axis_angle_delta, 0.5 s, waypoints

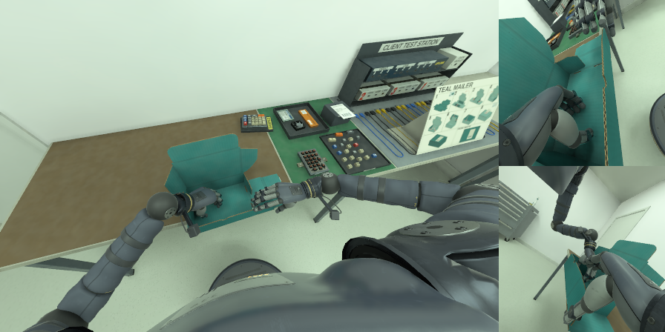R 314 -137 870, 3 67 -74, 3 74 67, 96, tips 15 -12 123, 21 106 124, 4 106 125, -13 107 122, -28 103 103. L 385 58 819, 1 0 -100, -52 86 0, 41, tips 15 -18 124, 21 -75 125, 4 -73 124, -13 -75 121, -27 -78 109. Base. Head -15 54. Camera 117 -19 1427, 57 -15 -81, -26 -97 0

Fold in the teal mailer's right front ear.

right position: 6.9 6.6 0.3; rotation: 1.00 0.00 0.01 7.6; gripper: 9.6; thumb: 0.0 0.0 0.0; index: 0.0 0.0 0.1; middle: -0.1 0.0 0.0; little: 0.0 0.1 0.0
left position: -0.1 0.2 -1.4; rotation: 0.25 0.90 -0.35 0.3; gripper: 2.6; thumb: 0.0 -0.8 0.0; index: 0.0 0.3 0.0; middle: 0.0 0.1 0.0; ring: 0.0 -0.1 0.0; little: -0.1 0.0 0.0
base: 0.0 0.0 0.0
